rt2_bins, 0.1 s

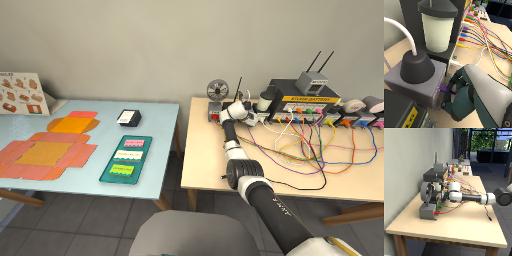R 688 -280 24, 46 0 -89, -1 -100 0, 0, tips 18 36 106, 18 57 108, 6 45 62, -11 44 55, -22 42 50. Base. Camera 94 4 582, 67 6 -74, 8 -100 -1

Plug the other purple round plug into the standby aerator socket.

0 128 128 128 128 128 128 255 128 128 128 128 128 128 128 128 128 128 128 128 128 128 128 128 128 128
